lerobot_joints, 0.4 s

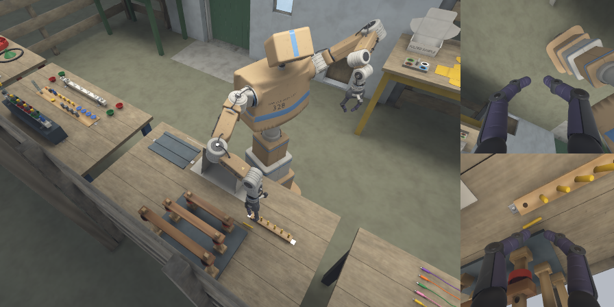R joints 81 58 -95 85 -72 -12 121, 416 -469 949, 13 -10 -99, 99 -8 14, 22, tips 0 -20 146, 0 19 146. L joints 144 35 -117 126 -73 37 -127, 307 261 1204, 2 4 -100, -53 -85 -5, 20, tips 0 19 146, 0 -18 147. Torso joints 620. Base. Camera 851 -834 2200, -53 32 -79, 55 83 -4
{"right_j1.pos": 80.6, "right_j2.pos": 58.3, "right_j3.pos": -94.9, "right_j4.pos": 84.7, "right_j5.pos": -72.0, "right_j6.pos": -12.5, "right_j7.pos": 120.7, "right_grip.pos": 17, "right_thumb_x.pos": 0.0, "right_thumb_y.pos": -19.7, "right_thumb_z.pos": 145.8, "right_index_x.pos": 0.0, "right_index_y.pos": 18.7, "right_index_z.pos": 146.4, "left_j1.pos": 144.5, "left_j2.pos": 35.5, "left_j3.pos": -117.4, "left_j4.pos": 125.8, "left_j5.pos": -72.9, "left_j6.pos": 36.9, "left_j7.pos": -127.0, "left_grip.pos": 16, "left_thumb_x.pos": 0.0, "left_thumb_y.pos": 18.7, "left_thumb_z.pos": 145.8, "left_index_x.pos": 0.0, "left_index_y.pos": -18.3, "left_index_z.pos": 146.8, "t1.pos": 619.7, "forward.pos": 0.0, "left.pos": 0.0, "turn_left.pos": 0.0}

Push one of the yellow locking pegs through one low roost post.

{"right_j1.pos": 80.1, "right_j2.pos": 57.0, "right_j3.pos": -96.5, "right_j4.pos": 77.7, "right_j5.pos": -71.2, "right_j6.pos": -7.4, "right_j7.pos": 133.6, "right_grip.pos": 17, "right_thumb_x.pos": 0.0, "right_thumb_y.pos": -19.8, "right_thumb_z.pos": 145.8, "right_index_x.pos": 0.0, "right_index_y.pos": 18.9, "right_index_z.pos": 146.4, "left_j1.pos": 145.0, "left_j2.pos": 35.4, "left_j3.pos": -117.3, "left_j4.pos": 125.4, "left_j5.pos": -73.2, "left_j6.pos": 37.6, "left_j7.pos": -127.4, "left_grip.pos": 17, "left_thumb_x.pos": 0.0, "left_thumb_y.pos": 19.0, "left_thumb_z.pos": 145.8, "left_index_x.pos": 0.0, "left_index_y.pos": -18.6, "left_index_z.pos": 146.9, "t1.pos": 615.8, "forward.pos": 0.0, "left.pos": 0.1, "turn_left.pos": 0.0}
